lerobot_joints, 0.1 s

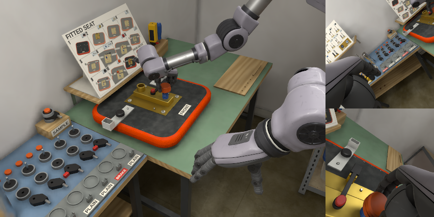R joints 28 5 48 -18 -105 143, 443 -401 145, 0 0 -100, -83 -56 0, 44, tips 15 16 124, 23 75 125, 5 75 125, -12 43 56, -28 41 51. L joints 10 36 124 52 -89 -18, 475 325 405, 6 6 -100, -74 67 0, 96, tips 15 12 123, 26 -105 124, 5 -106 125, -16 -106 122, -40 -102 103. Torso joints 658. Base. Camera 677 680 893, -16 -77 -62, -97 22 -3
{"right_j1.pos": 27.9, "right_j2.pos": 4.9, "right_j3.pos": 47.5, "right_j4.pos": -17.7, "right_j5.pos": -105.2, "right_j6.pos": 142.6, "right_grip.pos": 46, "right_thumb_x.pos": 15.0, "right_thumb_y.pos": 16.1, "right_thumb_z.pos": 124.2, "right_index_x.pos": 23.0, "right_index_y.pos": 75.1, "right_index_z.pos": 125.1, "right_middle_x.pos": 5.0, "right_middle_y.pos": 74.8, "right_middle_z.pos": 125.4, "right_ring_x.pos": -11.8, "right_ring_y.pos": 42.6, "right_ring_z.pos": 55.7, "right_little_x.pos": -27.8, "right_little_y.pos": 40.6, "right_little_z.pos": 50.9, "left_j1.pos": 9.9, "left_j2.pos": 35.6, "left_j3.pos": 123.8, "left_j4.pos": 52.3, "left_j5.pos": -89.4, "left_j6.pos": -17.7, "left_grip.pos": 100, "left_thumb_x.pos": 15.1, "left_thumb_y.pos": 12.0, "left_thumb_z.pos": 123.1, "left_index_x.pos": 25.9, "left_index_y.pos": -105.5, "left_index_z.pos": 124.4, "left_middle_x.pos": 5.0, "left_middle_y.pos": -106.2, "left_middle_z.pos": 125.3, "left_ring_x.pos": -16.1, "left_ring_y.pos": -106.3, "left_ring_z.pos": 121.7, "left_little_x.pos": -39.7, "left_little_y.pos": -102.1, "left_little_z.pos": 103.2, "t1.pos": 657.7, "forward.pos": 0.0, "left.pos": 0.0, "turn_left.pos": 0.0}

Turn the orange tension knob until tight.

{"right_j1.pos": 28.1, "right_j2.pos": 4.8, "right_j3.pos": 47.2, "right_j4.pos": -17.9, "right_j5.pos": -105.2, "right_j6.pos": 142.7, "right_grip.pos": 50, "right_thumb_x.pos": 15.1, "right_thumb_y.pos": 13.8, "right_thumb_z.pos": 124.4, "right_index_x.pos": 23.1, "right_index_y.pos": 77.4, "right_index_z.pos": 125.4, "right_middle_x.pos": 5.0, "right_middle_y.pos": 77.1, "right_middle_z.pos": 125.8, "right_ring_x.pos": -11.6, "right_ring_y.pos": 42.7, "right_ring_z.pos": 55.7, "right_little_x.pos": -27.7, "right_little_y.pos": 40.7, "right_little_z.pos": 50.9, "left_j1.pos": 10.0, "left_j2.pos": 35.6, "left_j3.pos": 123.8, "left_j4.pos": 52.3, "left_j5.pos": -89.4, "left_j6.pos": -17.7, "left_grip.pos": 100, "left_thumb_x.pos": 15.0, "left_thumb_y.pos": 11.9, "left_thumb_z.pos": 123.1, "left_index_x.pos": 25.9, "left_index_y.pos": -105.4, "left_index_z.pos": 124.4, "left_middle_x.pos": 5.0, "left_middle_y.pos": -106.2, "left_middle_z.pos": 125.3, "left_ring_x.pos": -16.1, "left_ring_y.pos": -106.3, "left_ring_z.pos": 121.7, "left_little_x.pos": -39.7, "left_little_y.pos": -102.0, "left_little_z.pos": 103.2, "t1.pos": 657.7, "forward.pos": 0.2, "left.pos": 0.0, "turn_left.pos": 0.0}
